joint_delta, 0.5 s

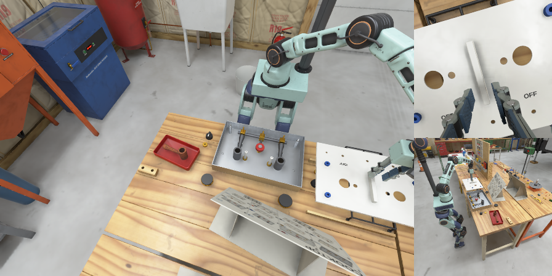R joints -52 48 -12 66 9 68 40, 469 437 980, -1 -2 -100, -1 -100 2, 34. Torso joints 371. Base. Camera 940 -48 1717, -52 -22 -82, -29 95 -6

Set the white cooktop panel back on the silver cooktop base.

R500508503505502484499500 B500500500
